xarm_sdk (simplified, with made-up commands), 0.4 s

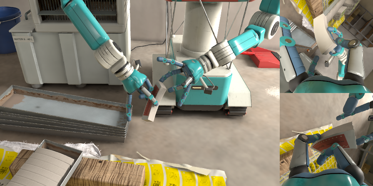R 476 -232 269, 5 63 -77, 86 36 35, 43, tips 0 -28 123, -17 0 79, 0 28 123, -97 0 108. L 448 -181 316, 32 -87 -39, 95 29 13, 66, tips 0 39 123, 96 0 108, 0 -40 123, -96 0 108. Camera 1181 -248 767, -83 -3 -55, -3 100 0
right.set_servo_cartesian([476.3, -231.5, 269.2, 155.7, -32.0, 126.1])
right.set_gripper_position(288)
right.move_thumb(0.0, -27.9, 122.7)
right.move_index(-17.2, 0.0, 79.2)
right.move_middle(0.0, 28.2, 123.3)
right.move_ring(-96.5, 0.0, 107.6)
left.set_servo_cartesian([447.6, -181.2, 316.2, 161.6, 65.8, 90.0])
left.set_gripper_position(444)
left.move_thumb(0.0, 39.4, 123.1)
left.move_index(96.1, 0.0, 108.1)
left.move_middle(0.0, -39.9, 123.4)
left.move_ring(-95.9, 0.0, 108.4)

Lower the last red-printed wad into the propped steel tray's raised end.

right.set_servo_cartesian([476.3, -231.7, 269.5, 155.7, -32.0, 126.1])
right.set_gripper_position(190)
right.move_thumb(0.0, -15.4, 118.0)
right.move_index(-17.2, 0.0, 79.1)
right.move_middle(0.0, 13.2, 117.9)
right.move_ring(-96.9, 0.0, 107.2)
left.set_servo_cartesian([458.9, -199.8, 307.4, 160.1, 66.6, 88.2])
left.set_gripper_position(350)
left.move_thumb(0.0, 35.0, 123.0)
left.move_index(95.6, 0.0, 108.5)
left.move_middle(0.0, -34.4, 122.5)
left.move_ring(-95.9, 0.0, 109.4)
